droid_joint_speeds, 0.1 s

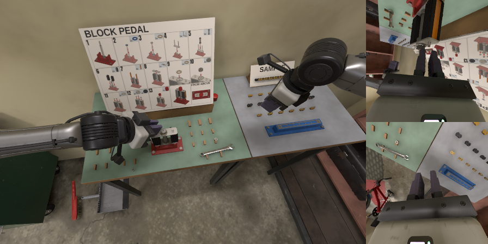R joints 100 65 -96 115 94 -82 7, 480 -317 203, 13 12 -98, 66 -75 0, 17. L joints 97 41 -108 125 60 -37 -141, 472 45 158, 35 -61 -71, 86 50 0, 11. Torso joints 272. Base. Head -8 60. Camera 226 -10 605, 49 -7 -87, -14 -99 0

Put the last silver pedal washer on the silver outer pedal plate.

[0.00, 0.00, 0.00, 0.00, 0.00, 0.00, 0.00, 0.82, -0.07, 0.01, -0.01, 0.01, -0.10, 0.01, 0.03, 0.90, 0.000, 0.000, 0.000, 0.00, 0.00, 0.00]
